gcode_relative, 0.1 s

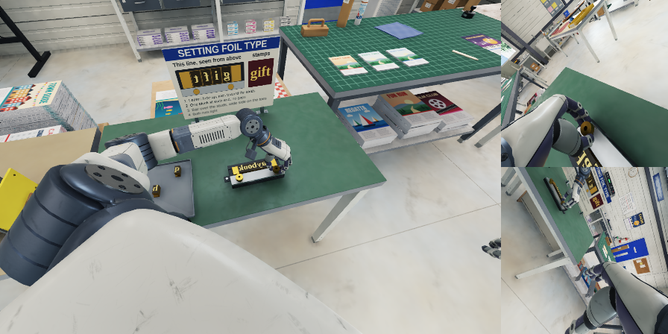R 469 -339 209, 41 -12 -91, 48 87 10, 96, tips 15 -12 123, 21 106 124, 4 106 125, -13 107 122, -28 104 102. L 510 229 52, -1 1 -100, -51 86 1, 18, tips 15 -30 124, 24 -63 125, 6 -64 125, -10 -42 57, -22 -42 51. Base. Head 37 54. Camera 109 45 650, 47 36 -81, 60 -80 0

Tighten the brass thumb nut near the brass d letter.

T2 G91 G1 X0.3 Y0.6 Z0.0 A0.1 B-0.2 C-11.2 S3.4
